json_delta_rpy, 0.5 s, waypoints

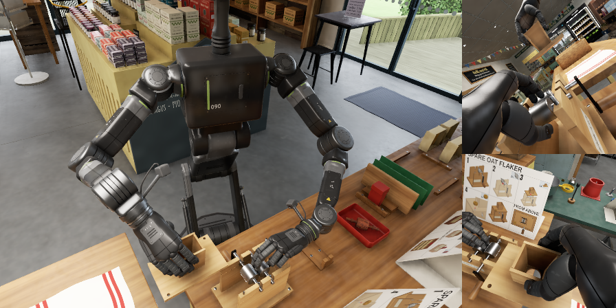R 535 -241 272, -12 43 -89, 96 27 0, 49, tips 15 14 124, 21 79 126, 4 79 125, -13 79 122, -27 75 109. L 538 -32 127, 19 -64 -74, -20 72 -67, 45, tips 15 -17 124, 23 -77 125, 6 -76 126, -10 -40 64, -21 -39 58. Base. Camera 953 -279 884, -75 25 -61, 30 95 3

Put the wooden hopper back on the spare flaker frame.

{"right": {"position": {"x": 0.0, "y": 0.0, "z": 0.6}, "grip": 0.36, "thumb": {"thumb_x": 0.9, "thumb_y": 22.1, "thumb_z": -4.1}, "index": {"index_x": -0.8, "index_y": -13.1, "index_z": -2.1}, "middle": {"middle_x": 0.3, "middle_y": -7.0, "middle_z": -1.3}, "ring": {"ring_x": 0.2, "ring_y": -3.4, "ring_z": 0.1}, "little": {"little_x": 0.1, "little_y": 0.4, "little_z": 0.0}}, "left": {"position": {"x": -18.1, "y": 46.5, "z": 43.8}, "rotation": {"roll": 0.4, "pitch": -0.6, "yaw": 0.0}, "grip": 0.47, "thumb": {"thumb_x": 0.1, "thumb_y": 0.8, "thumb_z": 0.0}, "index": {"index_x": 0.0, "index_y": 0.2, "index_z": 0.0}, "middle": {"middle_x": 0.0, "middle_y": -1.0, "middle_z": 0.1}, "ring": {"ring_x": 0.0, "ring_y": 0.0, "ring_z": 1.4}, "little": {"little_x": -0.1, "little_y": -0.1, "little_z": 1.4}}, "base": {"forward": 0.1, "left": 0.0, "turn_left": 0.0}}
